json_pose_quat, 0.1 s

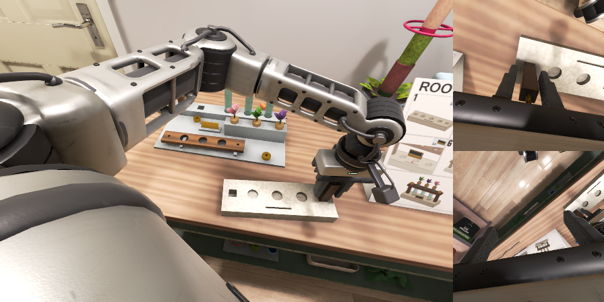R 296 -170 321, 0 0 -100, 0 100 0, 110. L 434 22 66, 0 0 -100, -60 80 0, 36. Base. Head 40 49. Camera 100 50 482, 50 42 -76, 64 -77 0
{"right": {"position": [0.296, -0.170, 0.321], "rotation": [0.000, 0.000, -1.000, 0.000], "gripper": 0.110}, "left": {"position": [0.434, 0.022, 0.066], "rotation": [0.003, 0.315, -0.949, 0.001], "gripper": 0.036}, "base": [0.000, 0.000, 0.000], "head": [0.697, 0.856]}

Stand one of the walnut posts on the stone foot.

{"left": {"position": [0.434, 0.022, 0.091]}}
